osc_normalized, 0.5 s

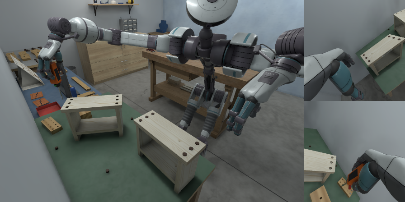R 778 -519 331, 5 -3 -100, 94 35 4, 36, tips 9 32 151, 30 84 154, 7 92 155. L 565 339 334, 0 -1 -100, -97 25 0, 100, tips 21 3 153, 30 -118 155, 6 -118 154. Base. Camera 1047 360 646, -65 -54 -53, -64 77 0

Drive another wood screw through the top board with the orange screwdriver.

[0.360, -0.521, -0.373, 0.002, -0.006, -0.083, 0.64, 0.000, 0.000, 0.000, 0.000, 0.000, 0.000, 0.000, 0.000, 0.000, 0.000, 0.000, 0.000, 0.000, 0.000, 0.000, -0.68, 0.000, 0.000, 0.000, 0.000, 0.000, 0.000, 0.000, 0.000, 0.000, 0.000, 0.000, 0.000]
